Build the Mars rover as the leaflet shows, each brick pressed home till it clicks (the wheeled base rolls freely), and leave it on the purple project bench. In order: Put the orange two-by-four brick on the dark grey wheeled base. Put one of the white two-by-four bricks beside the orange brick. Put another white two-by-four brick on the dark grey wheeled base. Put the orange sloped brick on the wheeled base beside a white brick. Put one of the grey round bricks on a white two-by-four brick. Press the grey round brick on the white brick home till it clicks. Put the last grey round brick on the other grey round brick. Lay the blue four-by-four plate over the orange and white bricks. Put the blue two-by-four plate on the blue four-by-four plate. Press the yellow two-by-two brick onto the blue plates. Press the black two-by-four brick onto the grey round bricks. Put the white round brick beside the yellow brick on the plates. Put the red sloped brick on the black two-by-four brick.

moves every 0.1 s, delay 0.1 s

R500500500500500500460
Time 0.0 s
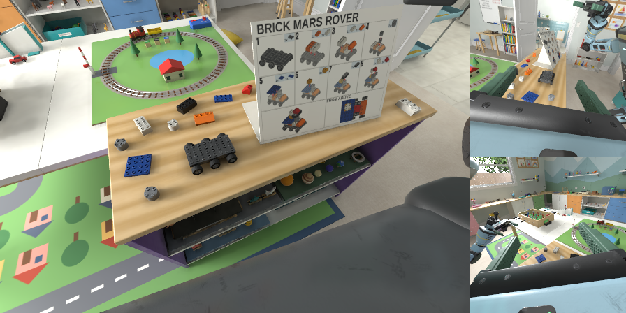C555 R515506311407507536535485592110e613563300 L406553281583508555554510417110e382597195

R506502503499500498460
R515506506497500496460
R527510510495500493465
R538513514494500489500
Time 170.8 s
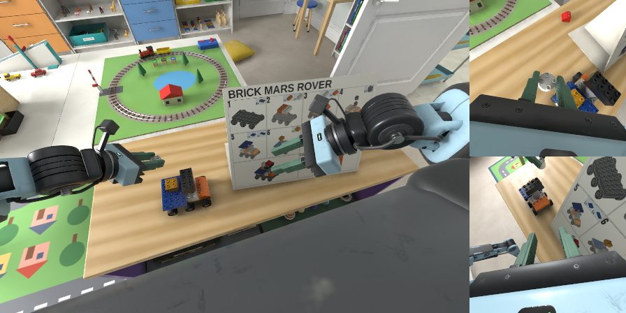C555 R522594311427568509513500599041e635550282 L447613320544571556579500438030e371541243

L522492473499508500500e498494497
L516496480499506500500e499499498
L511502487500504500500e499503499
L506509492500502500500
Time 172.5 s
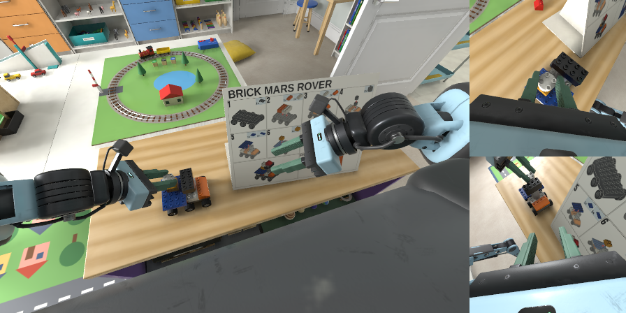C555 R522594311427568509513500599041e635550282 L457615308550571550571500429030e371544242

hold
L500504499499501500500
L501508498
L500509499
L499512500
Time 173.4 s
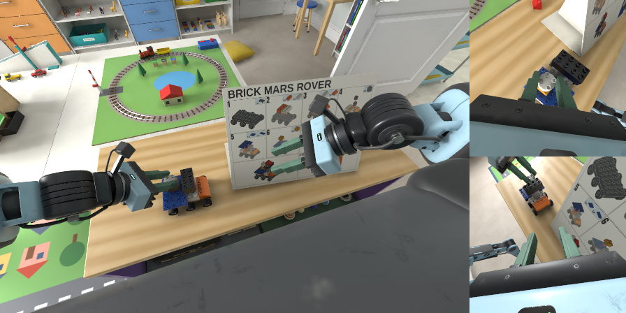C555 R522594311427568509513500599041e635550282 L457617309551570550570500428030e370546242

hold
hold
L497516499
hold
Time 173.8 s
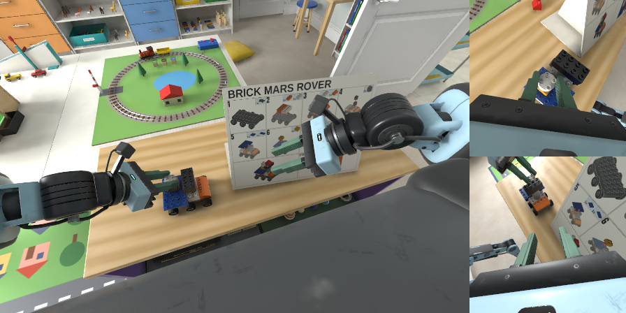C555 R522594311427568509513500599041e635550282 L457617309551570550570500428030e370546242

hold
hold
hold
hold
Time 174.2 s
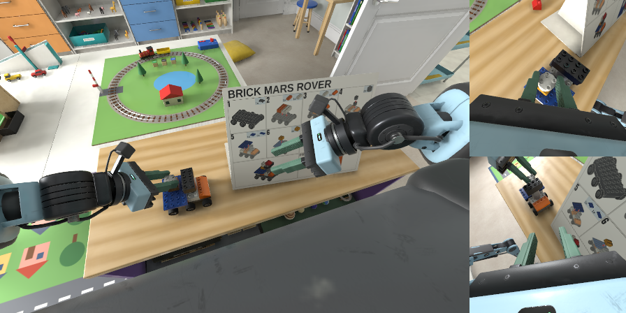C555 R522594311427568509513500599041e635550282 L457616309551570550570500428030e370546242

L497515499
L498511499497499502500e503499505
L499507500e503498505
L500503500498500501500e502496504
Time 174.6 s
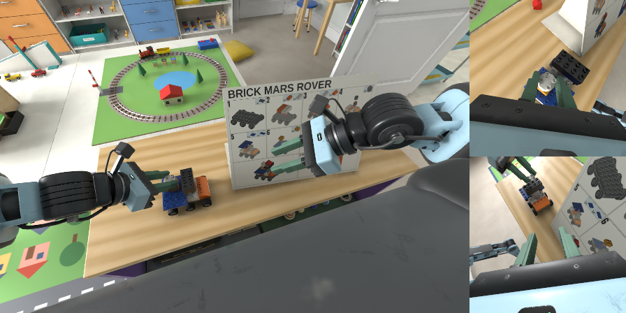C555 R522594311427568509513500599041e635550282 L457617308551570550570500429030e370546242

L500501500499500500511
L501500500
hold
hold
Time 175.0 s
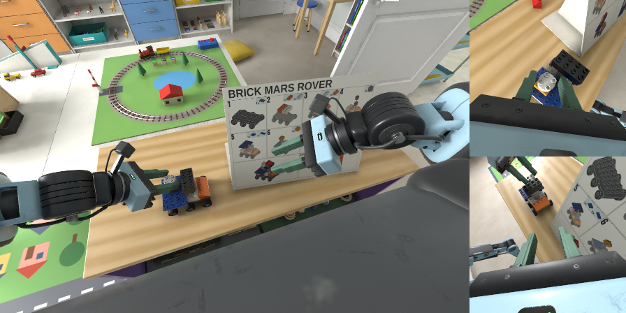C555 R522594311427568509513500599041e635550282 L457616308551571549570499429041e371545242

L500499500
L500490500
L497481499500500500512
L485479496500502501500
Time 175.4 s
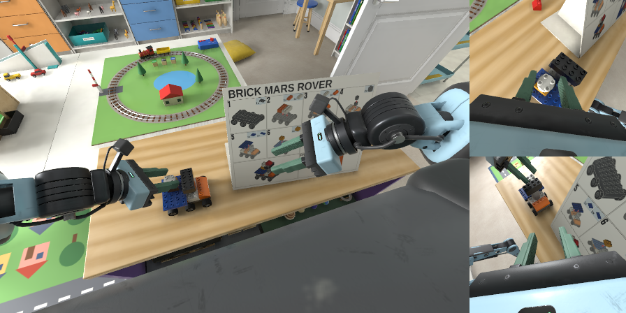C555 R522594311427568509513500599041e635550282 L457613308551571549570499429041e371543242

L472482494499504501500
L467490494499504501500e492473478
L468499494500504501500
L468505494499504501500e492495480
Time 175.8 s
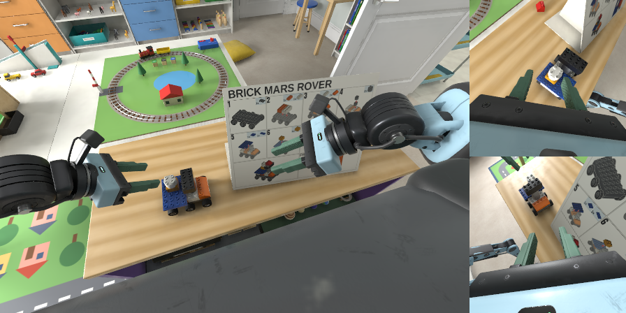C555 R522594311427568509513500599041e635550282 L446607306552572546566500425053e368532235

L466505494499505501500e488513472
L463506492499505500500e485526464
L460508490499506500500
L456507491500507501500
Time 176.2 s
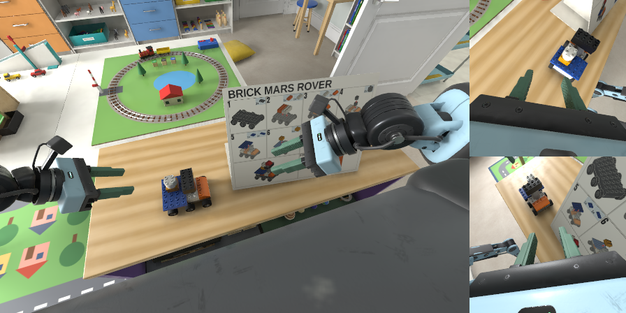C555 R522594311427568509513500599041e635550282 L430609302555573541561499421053e363535222

L453507491500507502500
L451509490499506502500
L451509490499507501500
L452508490500507501500
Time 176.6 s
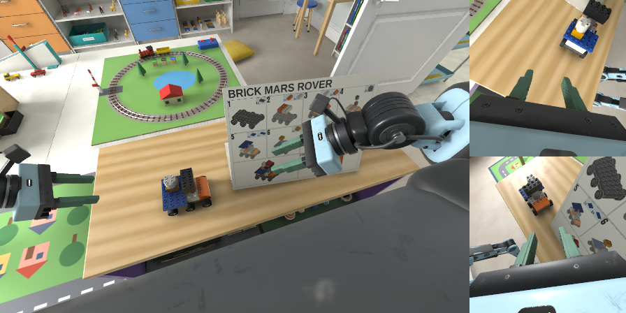C555 R522594311427568509513500599041e635550282 L409613298557574535553499415053e360543210

L453508491500507501500e500501495
L452508491500506502500
L452508491499506502500
L452510490499507502500
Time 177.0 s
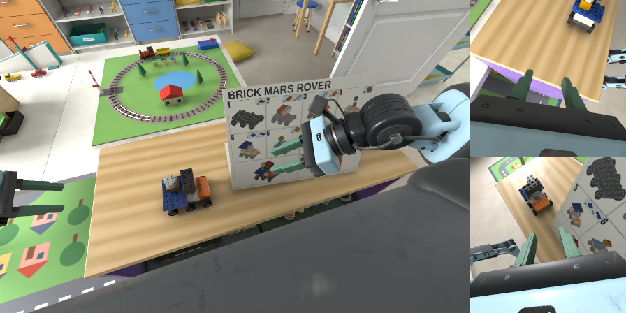C555 R522595311427568509513500599041e635550282 L388617294559575530545500411053e360545207

L453508491500507501500
L454508491500506501500
L459507492499505502500
L468506494499504502500
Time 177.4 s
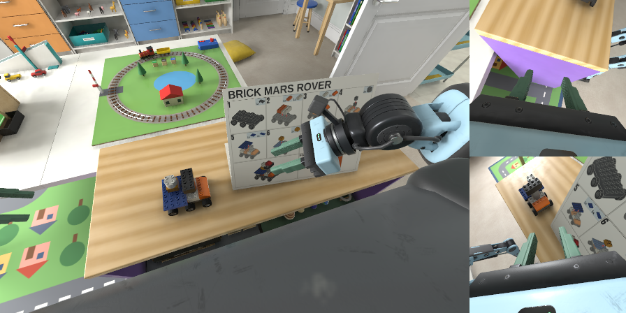C555 R522595311427568509513500599041e635550282 L368620290561576523536500407053e360548211

L480504496500503501500
L491501498
hold
hold
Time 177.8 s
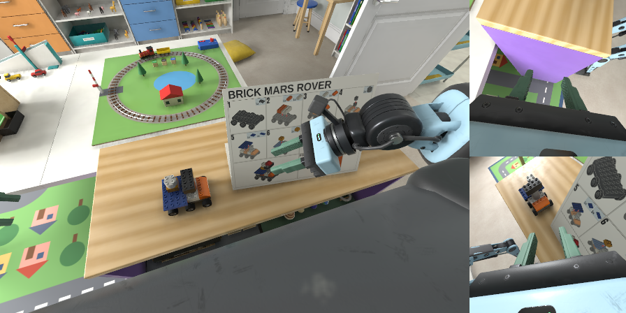C555 R522595311427568509513500599041e635550282 L360621288561576521532500405053e361550215

hold
B500500498
B501499490
B502497479
B502495467
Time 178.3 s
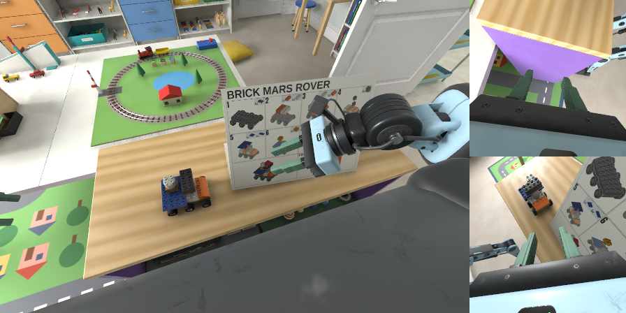C555 R522595311427568509513500599041e635550282 L360621288561577521532500405053e361550215

B502494457
B503493447
B504491439
B504490433
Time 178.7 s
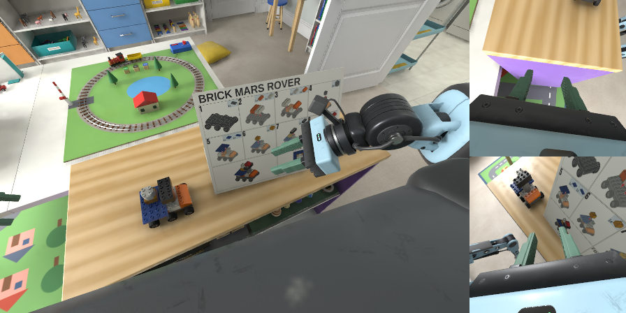C555 R522595311427568509513500599041e635550282 L360621288561577521532500405053e361550215

B505490428
L501500500 B505490424
B505490422
B504489423
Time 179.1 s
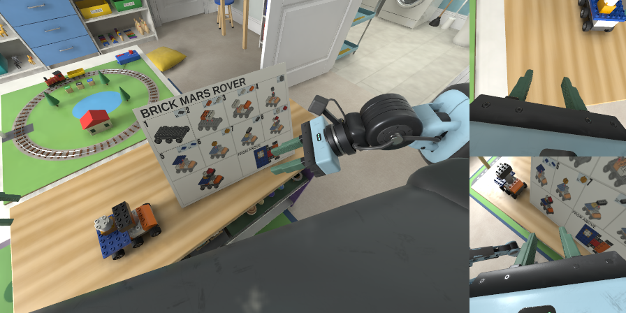C555 R522595311427568509513500599041e635550282 L360621288561577521532500405053e361550215

B504489426
B504490430
B504491435
B504492442
